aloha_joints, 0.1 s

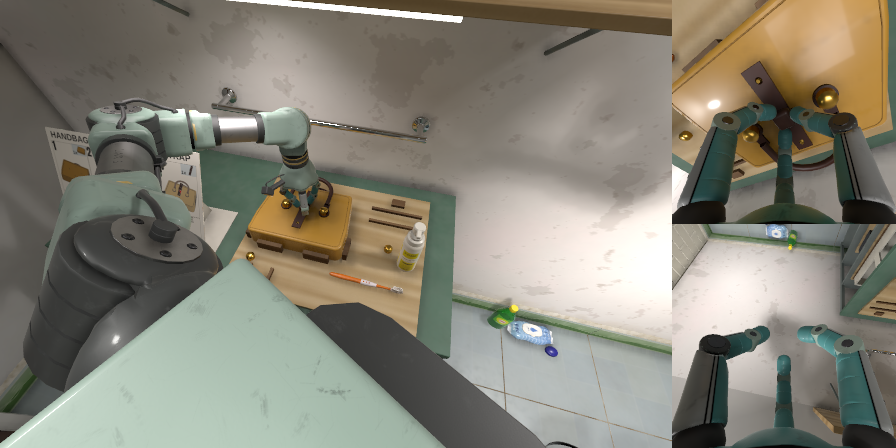R joints 75 65 -43 130 116 -115 6, 478 -298 425, 60 13 -79, -4 99 13, 38, tips 0 -27 147, 23 13 146, -23 13 146. L joints 43 72 -60 99 103 -91 -13, 402 463 96, 0 -3 -100, -44 90 -3, 23, tips 0 17 145, 17 -9 146, -20 -10 146. Torso joints 419. Base. Head 42 53. Camera 80 50 695, 44 40 -80, 67 -74 0
[0.752, 1.263, -1.051, 1.728, 1.802, -1.585, -0.222, 0.16, 0.000, 0.017, 0.145, 0.017, -0.009, 0.146, -0.020, -0.010, 0.146, 1.307, 1.134, -0.754, 2.271, 2.016, -2.012, 0.111, 0.26, 0.000, -0.027, 0.147, 0.023, 0.013, 0.146, -0.023, 0.013, 0.146, 0.419, 0.000, 0.000, 0.000, 0.736, 0.924]

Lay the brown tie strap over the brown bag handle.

[0.745, 1.257, -1.051, 1.719, 1.793, -1.575, -0.229, 0.06, 0.000, 0.011, 0.143, 0.006, -0.004, 0.140, -0.008, -0.005, 0.141, 1.307, 1.134, -0.754, 2.271, 2.016, -2.012, 0.111, 0.27, 0.000, -0.028, 0.147, 0.023, 0.013, 0.147, -0.023, 0.014, 0.147, 0.419, 0.000, 0.000, 0.000, 0.734, 0.924]
